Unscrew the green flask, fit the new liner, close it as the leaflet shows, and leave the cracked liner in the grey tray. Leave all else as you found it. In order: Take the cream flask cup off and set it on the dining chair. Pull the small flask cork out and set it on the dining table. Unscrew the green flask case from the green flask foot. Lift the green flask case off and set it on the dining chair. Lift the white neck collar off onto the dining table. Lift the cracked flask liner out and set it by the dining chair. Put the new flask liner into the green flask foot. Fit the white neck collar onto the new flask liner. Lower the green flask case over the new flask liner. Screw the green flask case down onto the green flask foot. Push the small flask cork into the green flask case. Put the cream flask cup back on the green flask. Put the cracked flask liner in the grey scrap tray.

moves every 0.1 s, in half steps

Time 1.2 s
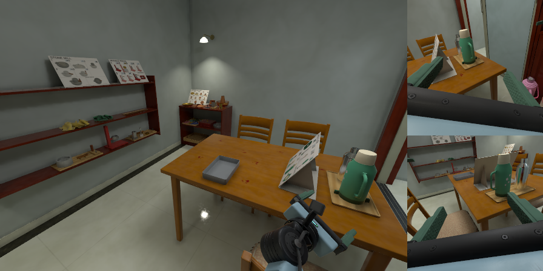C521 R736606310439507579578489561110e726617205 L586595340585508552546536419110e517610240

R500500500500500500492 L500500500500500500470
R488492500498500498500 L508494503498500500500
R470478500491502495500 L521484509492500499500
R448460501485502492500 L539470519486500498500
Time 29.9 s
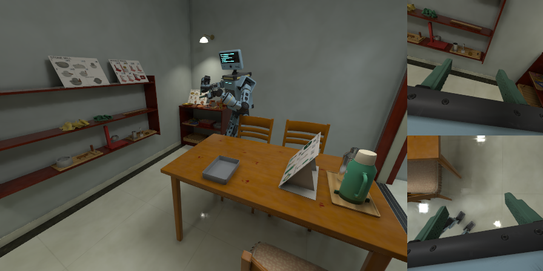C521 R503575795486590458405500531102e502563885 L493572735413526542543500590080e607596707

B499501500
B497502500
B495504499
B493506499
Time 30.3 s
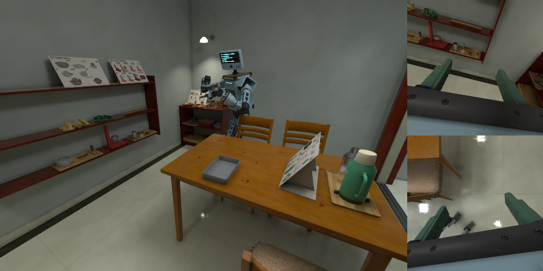C521 R505575795486590458405500531102e503563885 L494572734413526542544500590080e609596707

B491508499
B490509499
B488511498
B487512498
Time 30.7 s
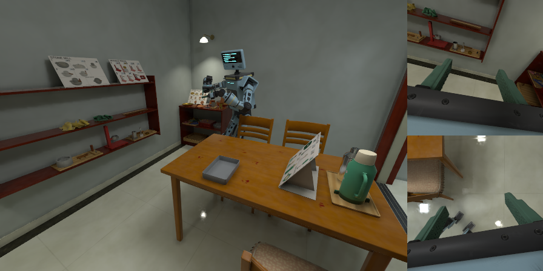C521 R511575793486590458405500531102e509563883 L500572732413526542544500590080e613596704

B485514497
B483515497
B481516497
B480517497
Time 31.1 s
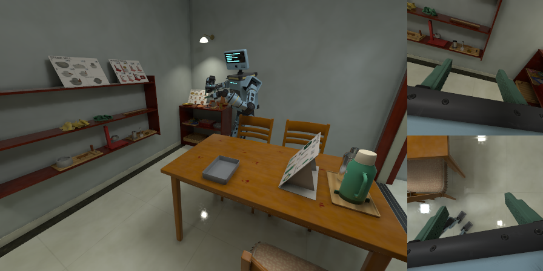C521 R520575789486590458405500532102e518563880 L509572729414526543545500589080e622596700

B479519497
B477521497
B475522497
B474523496
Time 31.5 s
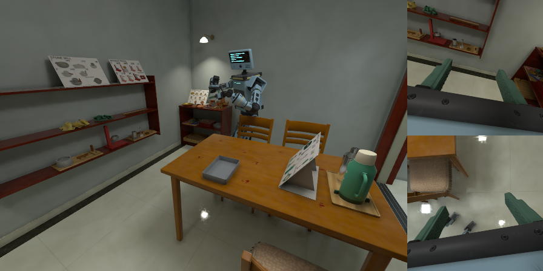C521 R533575785485590458406500533102e531563876 L521572725414526544546500589080e633596695

B472525496
B471526495
B469527495
B468528495
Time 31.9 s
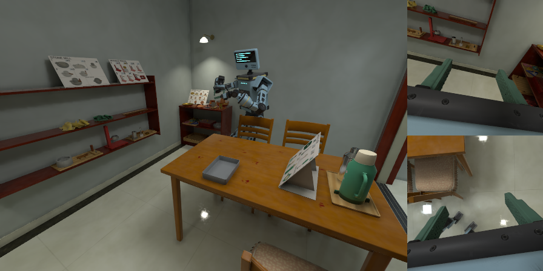C521 R548575779485590458406500535102e548563870 L535572720415526545547500588080e647596688

B467529495
B466530495
B465531495
B464533495
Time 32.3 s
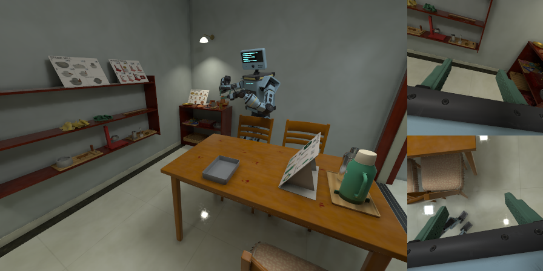C521 R566575773484590458407500536102e567563863 L552572713415526547548500588080e663596680

B462534494
B461534494
B460535494
B460536494
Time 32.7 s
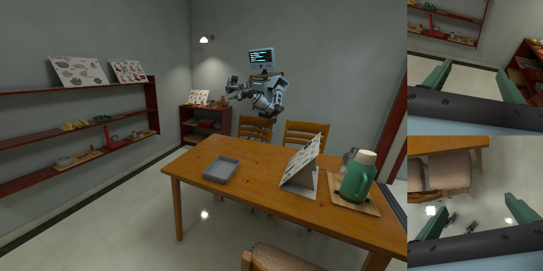C521 R587575764483590459407500538102e589563855 L572572705416526548550500587080e681596670

B459536494
B458537494
B458537494
B457539493
